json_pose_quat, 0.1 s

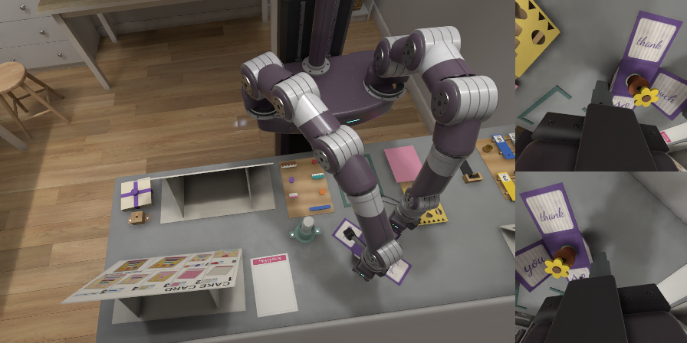R 546 30 65, -2 3 -100, 65 -76 -3, 0. L 436 156 66, 1 -2 -100, 66 -75 2, 0. Base. Camera 668 -259 1005, -47 2 -88, 14 99 -5
{"right": {"position": [0.546, 0.030, 0.065], "rotation": [0.017, -0.937, -0.349, 0.002], "gripper": 0.000}, "left": {"position": [0.436, 0.156, 0.066], "rotation": [0.012, 0.937, 0.350, 0.002], "gripper": 0.000}, "base": [0.000, 0.000, 0.000]}

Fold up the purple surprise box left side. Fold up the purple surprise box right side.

{"right": {"position": [0.537, 0.039, 0.062], "rotation": [0.017, -0.937, -0.350, 0.003], "gripper": 0.001}, "left": {"position": [0.444, 0.147, 0.063], "rotation": [0.013, 0.937, 0.350, 0.002]}}
